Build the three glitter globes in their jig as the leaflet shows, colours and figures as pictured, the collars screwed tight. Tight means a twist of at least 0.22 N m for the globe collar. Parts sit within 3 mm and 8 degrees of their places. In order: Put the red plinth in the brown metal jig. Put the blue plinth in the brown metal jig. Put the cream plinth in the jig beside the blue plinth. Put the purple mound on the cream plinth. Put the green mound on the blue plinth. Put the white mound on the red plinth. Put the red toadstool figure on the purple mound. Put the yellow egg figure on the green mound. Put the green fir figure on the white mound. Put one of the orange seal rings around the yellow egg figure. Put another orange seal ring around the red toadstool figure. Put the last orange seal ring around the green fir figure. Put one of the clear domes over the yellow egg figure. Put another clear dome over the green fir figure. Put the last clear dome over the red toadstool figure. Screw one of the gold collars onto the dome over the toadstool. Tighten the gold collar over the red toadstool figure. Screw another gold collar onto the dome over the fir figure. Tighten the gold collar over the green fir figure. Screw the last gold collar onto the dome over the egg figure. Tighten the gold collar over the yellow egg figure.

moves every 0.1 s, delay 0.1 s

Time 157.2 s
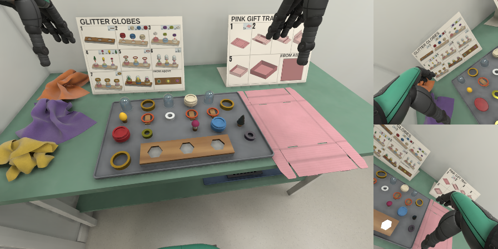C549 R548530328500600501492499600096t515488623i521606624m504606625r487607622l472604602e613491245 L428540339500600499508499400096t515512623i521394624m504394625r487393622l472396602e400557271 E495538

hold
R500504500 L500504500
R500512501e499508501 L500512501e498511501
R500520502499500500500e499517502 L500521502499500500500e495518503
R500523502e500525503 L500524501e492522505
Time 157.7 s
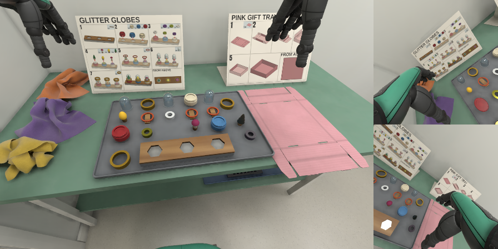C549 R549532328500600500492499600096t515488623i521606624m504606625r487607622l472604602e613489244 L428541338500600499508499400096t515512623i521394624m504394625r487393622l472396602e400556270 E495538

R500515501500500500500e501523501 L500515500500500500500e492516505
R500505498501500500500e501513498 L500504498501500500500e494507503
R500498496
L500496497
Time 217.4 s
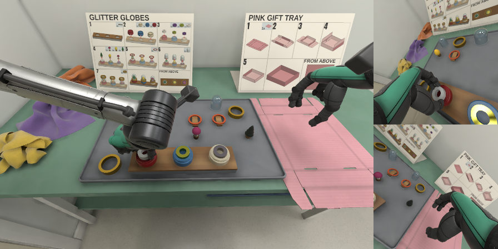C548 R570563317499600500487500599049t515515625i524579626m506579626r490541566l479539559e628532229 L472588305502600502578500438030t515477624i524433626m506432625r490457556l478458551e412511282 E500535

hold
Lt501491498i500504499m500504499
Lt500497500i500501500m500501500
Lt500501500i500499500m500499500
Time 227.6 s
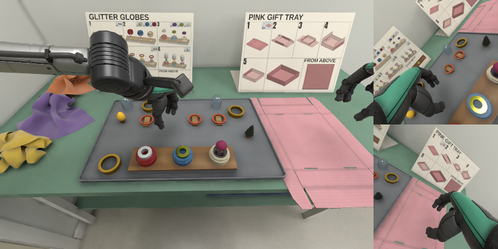C548 R595559317499600501515500599049t515515625i524579626m506579626r490541566l479539559e629537220 L483577325500600499464499407044t515483624i523423626m506424625r490460566l478461559e397513272 E500535

L443505528500516501500e473517472
L444505528501515501500e478516476
L445507528501514500500e484514481
L448510526501510500500
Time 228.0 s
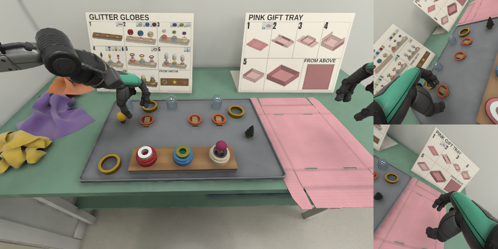C548 R595559317499600501515500599049t515515625i524579626m506579626r490541566l479539559e629537220 L460579336500600499445500417044t515483624i523423626m506424625r490460566l478461559e385520260 E500535

L454514523500507501500
L468516516500504501500
L482516509
L493510503
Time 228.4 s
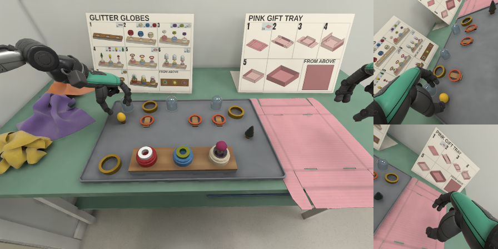C548 R595559317499600501515500599049t515515625i524579626m506579626r490541566l479539559e629537220 L444585345500600499438499422044t515483624i523423626m506424625r490460566l478461559e382525257 E500535

L498504501
hold
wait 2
L500506499
L500513499
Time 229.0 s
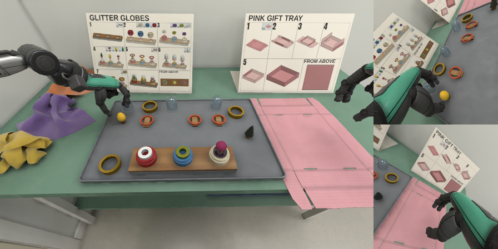C548 R595559317499600501515500599049t515515625i524579626m506579626r490541566l479539559e629537220 L443587345500600500438500422044t515483624i523423626m506424625r490460566l478461559e382526257 E500535

L500518499
L500517500
L500515500
L500512500
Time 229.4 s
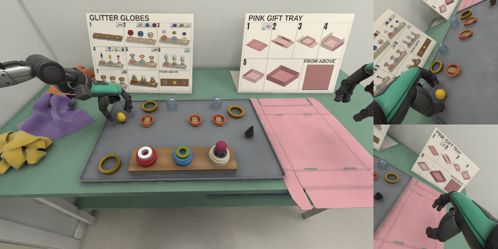C548 R595559317499600501515500599049t515515625i524579626m506579626r490541566l479539559e629537220 L443593345500600499438499422044t515483624i523423626m506424625r490460566l478461559e382528258 E500535

hold
L500502500
hold
hold
Lt500495500i500506500m500505500
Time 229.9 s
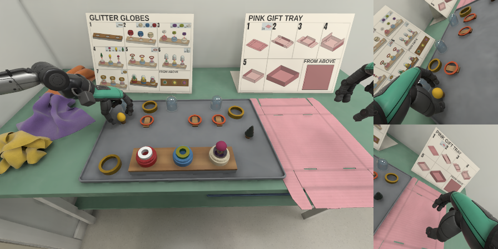C548 R595559317499600501515500599049t515515625i524579626m506579626r490541566l479539559e629537220 L443596345500600500438499422044t515483624i523423626m506424625r490460566l478461559e382529258 E500535

hold
Lt500495500i500506500m500505500
Lt500495500i500506500m500505500
Lt500496500i500506500m500505500
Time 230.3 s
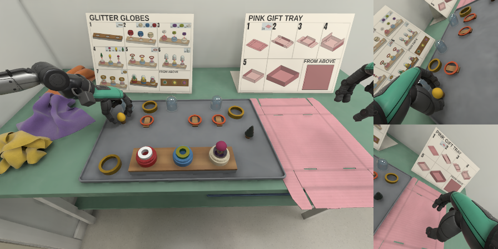C548 R595559317499600501515500599049t515515625i524579626m506579626r490541566l479539559e629537220 L443596345500600500438499422034t515478625i523430626m506429625r490460566l478461559e382529258 E500535

Lt500496500i500506500m500505500
Lt500495500i500507500m500505500
Lt500495500i500506500m500505500
Lt500499500m500505500
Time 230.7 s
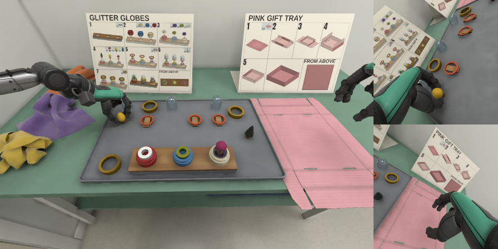C548 R595559317499600501515500599049t515515625i524579626m506579626r490541566l479539559e629537220 L443596345500600500438500422023t515474625i524437626m506435625r490460566l478461559e382529258 E500535

Lt500496499i500503499m500501499
Lt501491498i499504498m500502499r500500499l500500499
Lt501486496i499506498m500503498r500500497l501500497
L500494499m500504498
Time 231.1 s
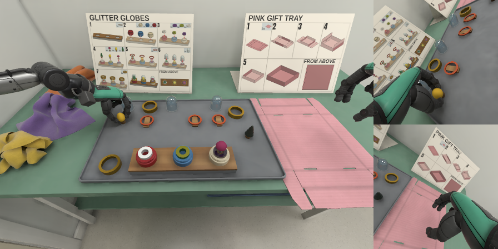C548 R595559317499600501515500599049t515515625i524579626m506579626r490541566l479539559e629537220 L443596345500600500438499422021t515473625i524438626m506436625r490460565l478461559e382529258 E500535

L500484499t502487497i499508498m499506498r500500497
L500476500r500500497l500500498e499491497
L500475500l500500498
L500481500m500505498r500500497l500500498
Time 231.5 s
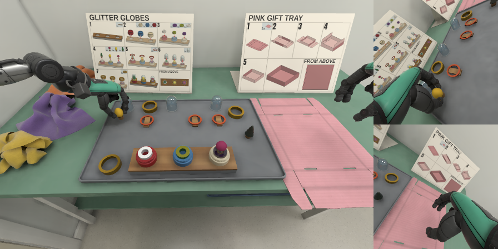C548 R595559317499600501515500599049t515515625i524579626m506579626r490541566l479539559e629537220 L443590345500600500438500422020t515472624i524439626m506437625r490460562l479460556e382527257 E500535

Lr500500497l501499498
hold
Lr500499497l500499498
hold
L502499498
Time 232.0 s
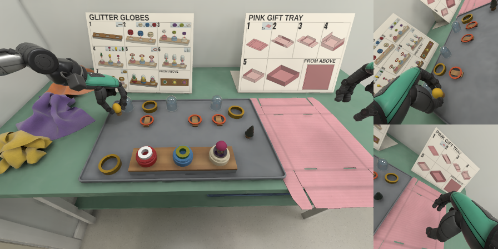C548 R595559317499600501515500599049t515515625i524579626m506579626r490541566l479539559e629537220 L443586345500600500438500422020t515472624i524439626m506437625r491459558l479459553e382526257 E500535

L509497493r499499499l500499499
L518495487500499500500
L530493479500498500500
L539490472499496500500r500498499
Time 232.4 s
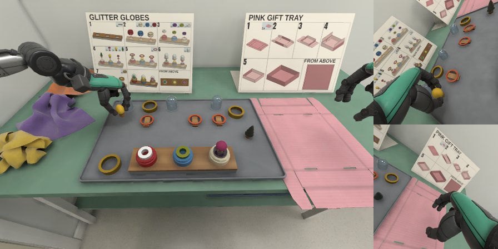C548 R595559317499600501515500599049t515515625i524579626m506579626r490541566l479539559e629537220 L447585341500600499438499421020t515472624i524439626m506437625r490458556l478458551e382525256 E500535

L546488466499495500500e505487506
L549488464499495500500
L551489463499495499500
L551488464498494499500
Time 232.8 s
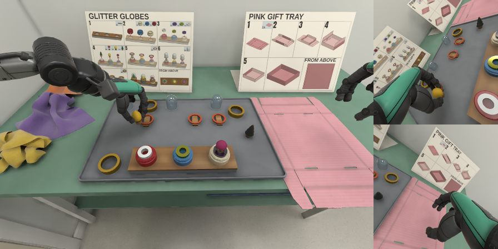C548 R595558317499600501515500599049t515515625i524579626m506579626r490541566l479539559e629537220 L466580328500600499444499417020t515472624i524439626m506437625r490457556l478458551e383520258 E500535

L550489463498494499500
L549490464499495499500e527480524
L547494466499496500500
L543498469499497500500
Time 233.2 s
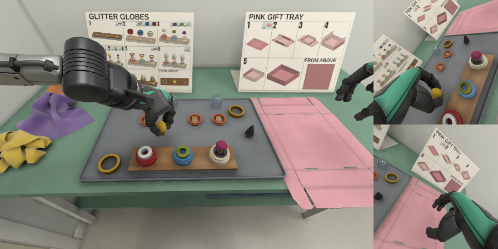C548 R595559317499600501515500599049t515515625i524579626m506579626r490541566l479539559e629537220 L486576313501600497450498413018t516471624i524440626m506437625r490457556l478458551e391515266 E500535

L531507477
L518511487
L507509495
hold
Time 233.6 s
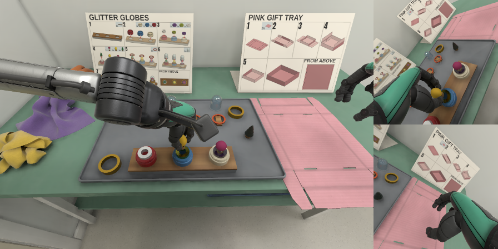C548 R595559317499600501515500599049t515515625i524579626m506579626r490541566l479539559e629537220 L498579305501600496452497412018t516471624i524440626m506437625r490457556l478458551e401511275 E500535

hold
hold
L500504498502500499500
L500507497503500499500t500489497i499505498m500506498
L499508497503500499500
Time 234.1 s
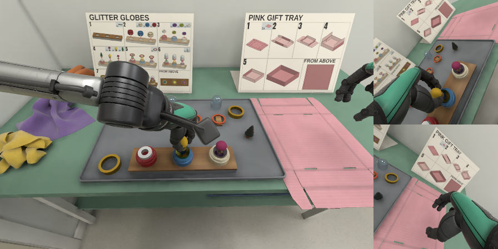C548 R595559317499600501515500599049t515515625i524579626m506579626r490541566l479539559e629537220 L498580305501600497452498412018t516471624i524440626m506437625r490457556l478458551e402512276 E500535

L500507499
L500509499e503502502
L500510499e502500502
L500508499e501502502
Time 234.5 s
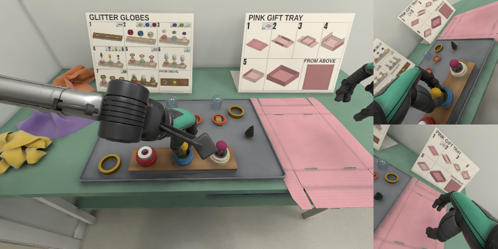C548 R595559317499600501515500599049t515515625i524579626m506579626r490541566l479539559e629537220 L498583305502600500452501412017t515471624i524441625m506437625r490457556l478458551e402513276 E500535

hold
hold
hold
Rt500502500i499498500m500499500 Lt500495499i499502500m500503499
